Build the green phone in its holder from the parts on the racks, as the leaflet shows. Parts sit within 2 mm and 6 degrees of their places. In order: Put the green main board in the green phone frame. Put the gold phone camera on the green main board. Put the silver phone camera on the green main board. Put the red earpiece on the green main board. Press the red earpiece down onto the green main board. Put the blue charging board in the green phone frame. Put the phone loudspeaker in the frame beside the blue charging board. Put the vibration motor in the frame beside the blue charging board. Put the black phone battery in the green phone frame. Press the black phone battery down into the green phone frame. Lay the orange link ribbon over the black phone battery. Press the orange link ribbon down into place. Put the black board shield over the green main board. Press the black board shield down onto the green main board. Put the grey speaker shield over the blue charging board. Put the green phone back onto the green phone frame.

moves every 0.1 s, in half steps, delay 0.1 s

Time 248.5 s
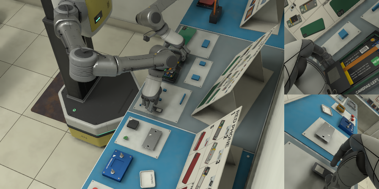C551 R490817491498600496454496411010t517532622i518569624m507547580r489544571e424737489 L519814565505599512410500543068t512492634i526408635m507407635r490457569e535760649

Lt499503500i500496500m500496500
Li500496500
Li500497500r500500501
hold
Lr500500501
Lr500500501
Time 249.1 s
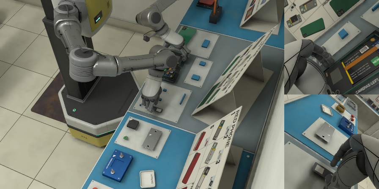C551 R490817491498600496454496411010t517532622i518569624m507547580r489544571e424737489 L519814565505599512410500543076t511495634i526403635m507403635r490457571e535760649

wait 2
L497496504
L497492504t500498500i500502500m500502500
L497494504t501495500i500505500m500505500
Lt501492500i500509500m500508500
Lt502490500i500510500m500510500
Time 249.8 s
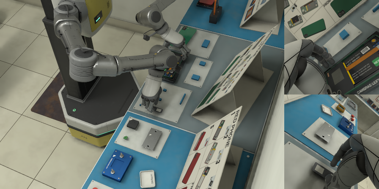C551 R490817491498600496454496411010t517532622i518569624m507547580r489544571e424737489 L519813566505599512410500543069t512492634i526407635m507407635r490457571e535759649

Lt502489500i500511500m500511500
Lt502490500i500510500m500511500
Lt502490500i500511500m500511500
Lt501491500i500511500m500511500
Lt501491500i500511500m500511500
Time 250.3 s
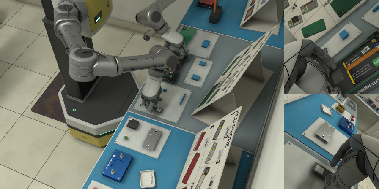C551 R490817491498600496454496411010t517532622i518569624m507547580r489544571e424737489 L519813566505599512410500543036t514476634i526424635m507424635r490457571e535759649

Lt501491500i500505500m500505500
Lt501492500i500505500m500505500
Lt500498499i499503499m500503499
Lt500502500i500502500m500501500
Lt500499500m500501500
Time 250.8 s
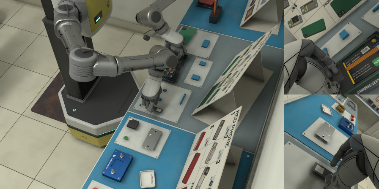C551 R490817491498600496454496411010t517532622i518569624m507547580r489544571e424737489 L519813566505599512410500543016t516466634i525434635m507434635r490457571e535759649

Li500501500m500501500
Lt501491498i499504498m500504498r500500498
Lt500499500i499500500m500500501r500500501
Lt500499500i500501500m500501500r500500501
Lt500497499i500502500m500502499r500500499
Lt499502501i500499501m500499500r499500500
